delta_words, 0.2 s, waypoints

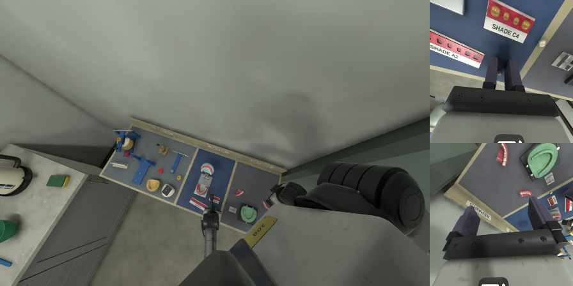R 289 739 6, 0 100 0, -76 0 -65, 94. L -13 942 -81, 3 98 17, 98 0 -18, 17. Base. Camera 961, 0 94 35, 100 0 0

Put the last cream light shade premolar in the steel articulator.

R right 0 L right 0 close 17 B500500500
